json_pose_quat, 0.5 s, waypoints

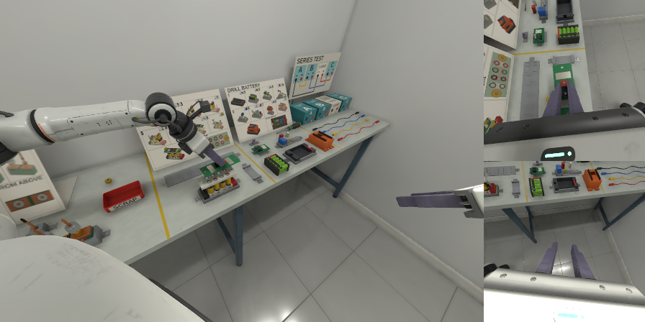R 557 -226 183, 45 36 -82, 63 -77 0, 36. L 504 311 144, 46 -23 -86, -45 -90 0, 15. Base. Head 27 40. Camera 146 39 514, 68 35 -64, 46 -89 0
{"right": {"position": [0.557, -0.226, 0.183], "rotation": [0.100, -0.898, -0.321, -0.284], "gripper": 0.036}, "left": {"position": [0.504, 0.311, 0.144], "rotation": [0.062, 0.938, -0.220, 0.260], "gripper": 0.015}, "base": [0.000, 0.000, 0.000], "head": [0.473, 0.696]}

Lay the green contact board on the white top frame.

{"right": {"rotation": [0.099, -0.898, -0.321, -0.284]}, "left": {"position": [0.503, 0.347, 0.128], "rotation": [0.069, 0.930, -0.254, 0.258], "gripper": 0.000}, "head": [0.471, 0.697]}
